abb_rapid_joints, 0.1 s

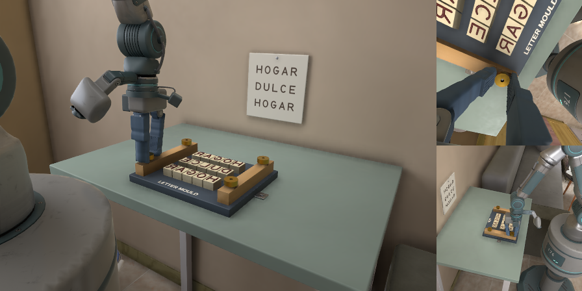R joints 35 23 134 0 28 -88, 328 -209 59, -6 4 -100, -79 61 7, 26. Torso joints 151. Base. Camera -348 -220 311, 92 -22 -32, -22 -97 2
MoveAbsJ [35.1,22.9,133.6,0.0,27.6,-87.5], vmax, fine, tool0;
g_MoveTo 26.0;
Set_torso [150.7];
Set_base [0.0,0.0,0.0];

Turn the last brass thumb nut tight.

MoveAbsJ [35.6,22.9,133.7,5.2,26.9,-61.3], vmax, fine, tool0;
g_MoveTo 14.8;
Set_base [0.0,-0.1,0.0];
